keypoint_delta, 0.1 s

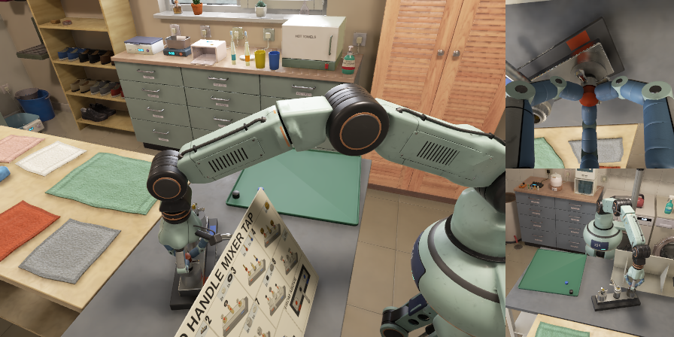R -184 619 502, -4 100 2, -83 -2 -56, 15, tips 0 -16 131, 13 7 132, -13 7 132. Base. Camera 738, -3 59 81, 100 5 0

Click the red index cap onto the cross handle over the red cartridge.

R500505500504501503496501497t500526478i469482463m531482462
